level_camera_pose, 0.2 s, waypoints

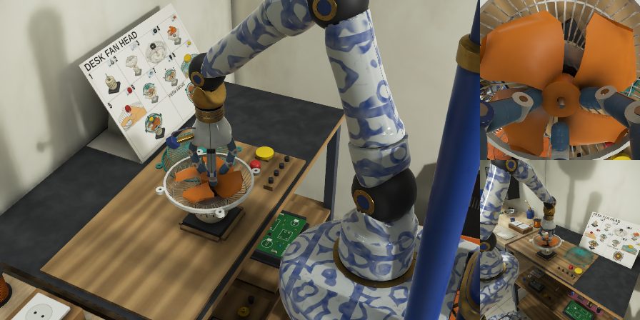R -90 815 1012, -2 100 -2, -1 2 100, 34, tips 0 -25 147, 23 14 147, -19 11 146. Base. Camera 960, -2 61 79, 100 4 0
R477704503498600498499502600034t500500500i500500500m500500500 B500500500

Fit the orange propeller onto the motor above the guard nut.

R477705503498600498499502600016t500505498i494495497m503498499
